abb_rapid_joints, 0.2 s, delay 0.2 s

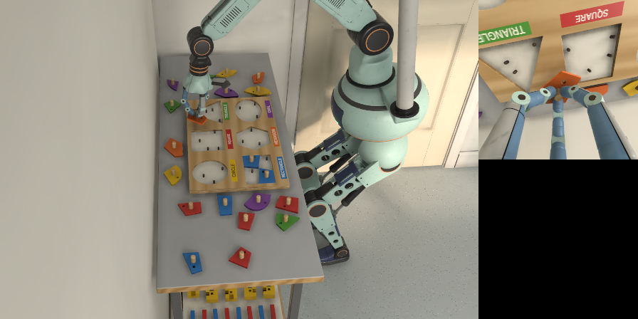R joints -8 33 91 2 41 -42, 537 93 829, 9 6 -99, 65 75 10, 9, tips 0 -13 146, 11 6 147, -11 6 147. Torso joints 198. Base. Camera 568 1567 1952, -9 -74 -67, -99 11 1
MoveAbsJ [-8.2,32.6,90.9,1.9,40.8,-42.2], vmax, fine, tool0;
g_MoveTo 8.5;
Set_thumb [0.0,-12.7,146.5];
Set_index [10.6,5.7,146.6];
Set_middle [-10.5,5.8,146.6];
Set_torso [197.9];
Set_base [0.0,0.0,0.0];

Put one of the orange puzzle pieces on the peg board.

MoveAbsJ [-11.3,26.1,104.1,4.2,37.6,-83.0], vmax, fine, tool0;
g_MoveTo 0.0;
Set_thumb [0.0,-7.5,144.0];
Set_index [3.4,1.8,142.7];
Set_middle [-3.1,1.4,142.1];
Set_base [-0.1,0.1,0.0];
